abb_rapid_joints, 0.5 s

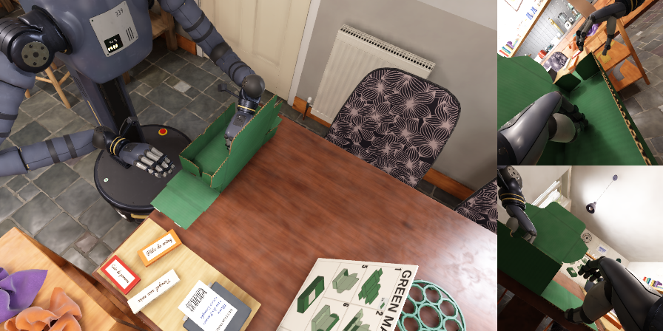R joints 2 56 -64 131 -73 -63 102, 409 -164 805, 80 11 -59, 58 8 81, 70, tips 15 4 125, 21 89 126, 4 89 125, -13 89 122, -27 91 109. L joints 27 21 -29 98 64 -73 -46, 507 46 766, 12 -18 -98, -19 96 -20, 0, tips 13 -47 122, 22 -48 125, 4 -49 124, -13 -51 121, -27 -53 109. Torso joints 610. Base. Camera 865 -444 1612, -28 47 -84, 81 59 6
T_ROB_R: MoveAbsJ [1.6,55.5,-63.7,130.6,-73.1,-62.8,102.4], vmax, fine, tool0;
T_ROB_R: g_MoveTo 69.8;
T_ROB_R: Set_thumb [15.3,4.2,124.8];
T_ROB_R: Set_index [21.1,88.8,125.8];
T_ROB_R: Set_middle [4.0,89.3,125.4];
T_ROB_R: Set_ring [-12.6,89.4,121.6];
T_ROB_R: Set_little [-27.2,91.0,108.6];
T_ROB_L: MoveAbsJ [27.1,21.2,-29.5,98.2,63.9,-72.8,-46.1], vmax, fine, tool0;
T_ROB_L: g_MoveTo 0.0;
T_ROB_L: Set_thumb [13.1,-47.4,121.7];
T_ROB_L: Set_index [21.7,-48.1,124.8];
T_ROB_L: Set_middle [3.8,-48.8,124.4];
T_ROB_L: Set_ring [-12.6,-51.2,121.5];
T_ROB_L: Set_little [-27.0,-53.2,109.3];
Set_torso [610.1];
Set_base [0.0,0.0,0.0];

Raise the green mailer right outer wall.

T_ROB_R: MoveAbsJ [2.4,49.9,-64.2,118.2,-81.5,-61.4,111.7], vmax, fine, tool0;
T_ROB_R: g_MoveTo 69.5;
T_ROB_R: Set_thumb [15.3,5.1,124.8];
T_ROB_R: Set_index [21.0,89.0,125.8];
T_ROB_R: Set_middle [4.1,89.5,125.4];
T_ROB_R: Set_ring [-12.5,89.1,121.6];
T_ROB_R: Set_little [-28.0,91.9,108.1];
T_ROB_L: MoveAbsJ [26.2,21.1,-30.2,96.0,63.1,-72.1,-47.5], vmax, fine, tool0;
T_ROB_L: Set_thumb [19.3,-72.4,107.7];
T_ROB_L: Set_index [19.2,-32.5,116.1];
T_ROB_L: Set_middle [5.1,-41.1,119.9];
T_ROB_L: Set_little [-27.1,-53.7,109.3];
Set_torso [609.0];
Set_base [-0.1,0.0,0.0];
